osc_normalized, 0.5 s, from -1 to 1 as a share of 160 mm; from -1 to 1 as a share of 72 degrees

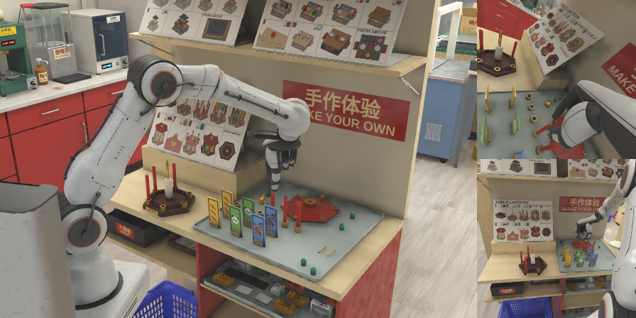R 588 -357 146, 0 1 -100, 94 35 0, 6, tips 21 47 176, 22 86 178, 9 62 105, -14 57 94, -30 56 85. Base. Camera -814 -572 831, 90 21 -39, 22 -97 0

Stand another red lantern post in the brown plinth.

[0.000, 0.011, -0.001, 0.000, 0.000, 0.000, 0.91, 0.000, 0.000, 0.000, 0.000, 0.000, 0.000, 0.000, 0.000, 0.000, 0.000, 0.000, 0.000, 0.000, 0.000, 0.000, 0.000, 0.000, 0.000]
